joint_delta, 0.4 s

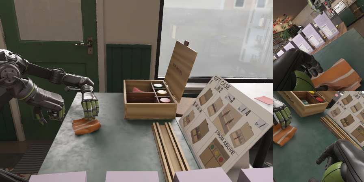R joints 135 74 -117 127 100 -59 31, 392 -218 984, -8 17 -98, 91 42 0, 19, tips 15 23 124, 15 71 126, 6 44 74, -10 41 66, -22 39 59. L joints 47 45 -55 102 113 -41 -55, 466 42 839, 12 -55 -82, -18 80 -57, 28, tips 15 -25 124, 21 -68 125, 4 -68 125, -13 -69 122, -28 -71 109. Torso joints 309. Base. Camera 614 -832 1347, 9 92 -38, 100 -8 4

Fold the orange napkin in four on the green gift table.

R500500500500500500500501t500499500i500500500m500500500r500500500l501500500 L503503502505500498507501t500500500i500500500m500500500r500500500l500500500 B500500500
